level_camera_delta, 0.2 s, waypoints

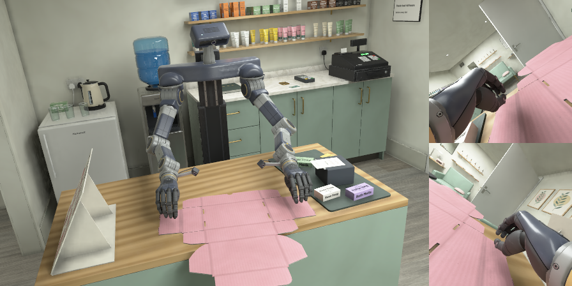R -193 650 1055, 6 75 -66, 7 -66 -75, 9, tips 16 37 123, 21 60 124, 4 61 124, -12 60 122, -28 62 109. L 233 650 1092, 6 75 -66, -6 66 75, 4, tips 16 -41 121, 21 -57 124, 4 -62 124, -12 -60 122, -28 -62 109. Base. Camera 1555, -3 35 93, 100 8 0

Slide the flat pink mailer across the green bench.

R498514501502500500501t500498502i500499502m500498502r500498500l500499500 L498515500502500500503t500506502i500499501m500503501r500502500l500502500 B500500500
